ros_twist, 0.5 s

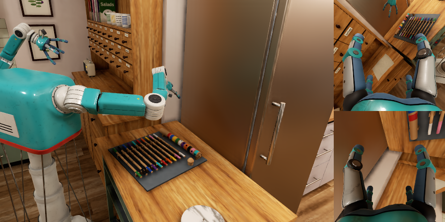R 587 -448 1146, 62 2 -78, -1 100 1, 126, tips 0 -73 123, 72 0 123, 0 72 123, -72 0 123. L 360 146 1385, 43 -72 -55, -80 -59 14, 126, tips 0 73 123, 73 0 123, 0 -73 123, -73 0 123. Base. Camera -630 -966 1628, 84 36 -41, 40 -91 2

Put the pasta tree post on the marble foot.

right_twist: {linear: {x: -0.090, y: -0.039, z: -0.177}, angular: {x: -0.10, y: 0.59, z: 0.38}}
right_gripper: {position: 0.126}
right_thumb: {thumb_x: 0.000, thumb_y: 0.000, thumb_z: 0.000}
right_index: {index_x: 0.000, index_y: 0.000, index_z: 0.000}
right_middle: {middle_x: 0.000, middle_y: 0.000, middle_z: 0.000}
right_ring: {ring_x: 0.000, ring_y: 0.000, ring_z: 0.000}
left_twist: {linear: {x: 0.000, y: 0.000, z: 0.000}, angular: {x: 0.00, y: 0.00, z: 0.00}}
left_gripper: {position: 0.126}
left_thumb: {thumb_x: 0.000, thumb_y: 0.000, thumb_z: 0.000}
left_index: {index_x: 0.000, index_y: 0.000, index_z: 0.000}
left_middle: {middle_x: 0.000, middle_y: 0.000, middle_z: 0.000}
left_ring: {ring_x: 0.000, ring_y: 0.000, ring_z: 0.000}
cmd_vel: {linear: {x: 0.000, y: 0.000}, angular: {z: 0.000}}
